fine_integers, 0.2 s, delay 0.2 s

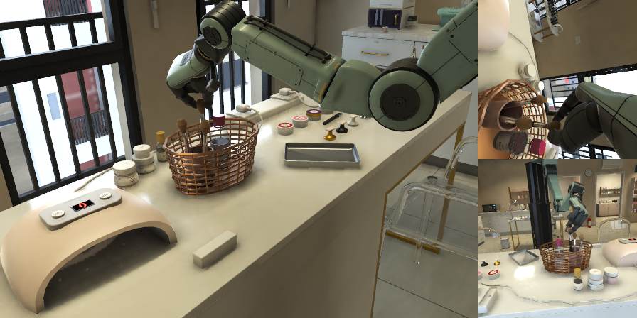R 636 -482 203, -25 -56 -79, 91 -41 0, 4, tips 19 39 148, 22 72 150, 8 53 81, -13 49 73. Camera 597 495 493, -4 -91 -41, -100 6 -4
63590,-48233,20313,22452,14617,-7732,403,1937,3935,14848,2159,7216,15014,807,5280,8073,-1314,4857,7252

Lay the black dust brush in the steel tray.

62172,-48410,29368,22500,14573,-7734,0,2056,5163,14518,2326,6053,14658,809,5331,7655,-1318,5038,6796
